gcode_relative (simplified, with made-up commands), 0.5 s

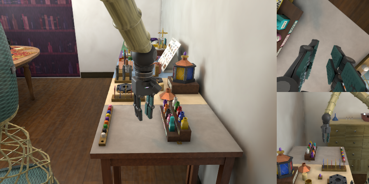R 670 -261 111, 0 0 -100, -100 -4 0, 28. Camera 430 -911 494, 29 87 -39, 95 -32 0

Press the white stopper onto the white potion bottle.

G91 G1 X-114.7 Y23.7 Z-30.1 A-0.1 B-0.2 C-14.0 S28.2
